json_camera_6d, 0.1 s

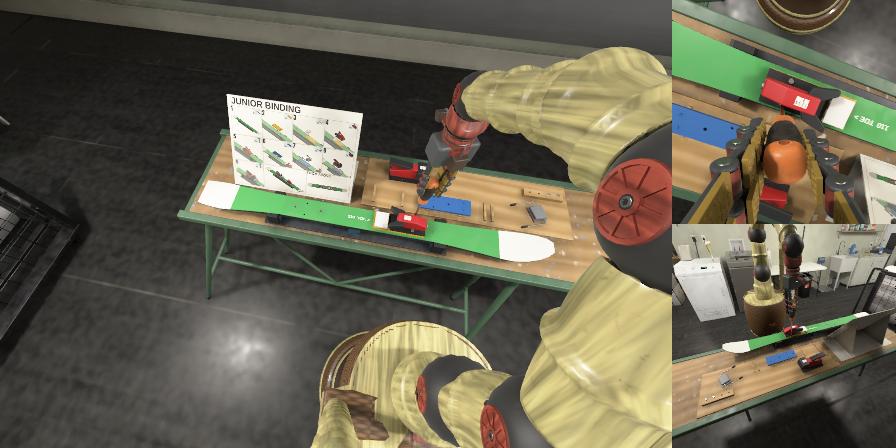R 241 -93 753, -3 46 89, -98 16 -11, 31. Base. Camera 873, 0 -46 -89
{"arm": {"position": [0.241, -0.093, 0.753], "rotation": [0.199, 0.873, -0.446, -0.980, 0.165, -0.114], "gripper": 0.031}, "base": [0.000, 0.000, 0.000]}

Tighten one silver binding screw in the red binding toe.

{"arm": {"position": [0.242, -0.095, 0.752], "rotation": [0.273, 0.852, -0.447, -0.962, 0.232, -0.146], "gripper": 0.022}, "base": [0.000, 0.000, 0.000]}
